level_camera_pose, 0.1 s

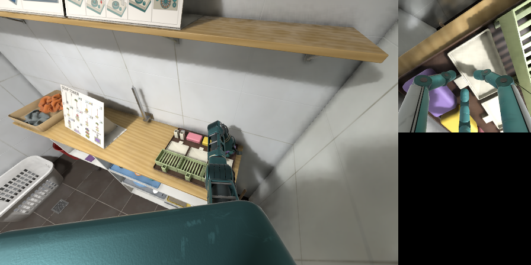R 143 734 458, -3 100 -7, -99 -4 -16, 40, tips 0 -28 152, 25 14 153, -24 14 152. Base. Head 83 49. Camera 1557, 0 75 66, 100 0 0
R536683364497600493401496484040t500500500i500500500m500500500 B500500500 E500500

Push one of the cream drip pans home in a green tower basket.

R536684364497600493401496484040i499500499
